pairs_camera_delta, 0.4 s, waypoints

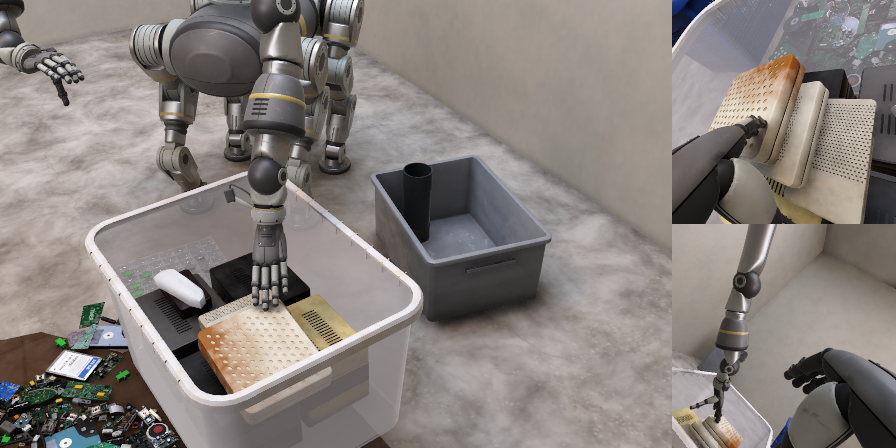R -548 -279 1544, 58 82 0, 53 -37 -76, 81, tips 12 -11 103, 18 89 104, 3 90 105, -11 90 102, -23 85 87. L -134 98 1446, 5 66 75, 4 -75 66, 81, tips 12 10 103, 22 -120 81, 4 -129 86, -15 -122 81, -32 -104 71. Camera 1151, -3 -82 -57

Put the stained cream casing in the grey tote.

R: position x=+0 y=+0 z=+0 rotation rx=+0.1 ry=+0.0 rz=-0.1 grip=-1 thumb thumb_x=+0 thumb_y=-1 thumb_z=+0 index index_x=+0 index_y=-1 index_z=+0 middle middle_x=+0 middle_y=+0 middle_z=+0 ring ring_x=+0 ring_y=+0 ring_z=+0 little little_x=+0 little_y=+3 little_z=-2 | L: position x=+0 y=-1 z=+1 rotation rx=+0.3 ry=+0.0 rz=+0.0 thumb thumb_x=+0 thumb_y=+1 thumb_z=+0 index index_x=+0 index_y=+0 index_z=+0 middle middle_x=+0 middle_y=+12 middle_z=+11 ring ring_x=+0 ring_y=+0 ring_z=+0 little little_x=+0 little_y=-1 little_z=-1
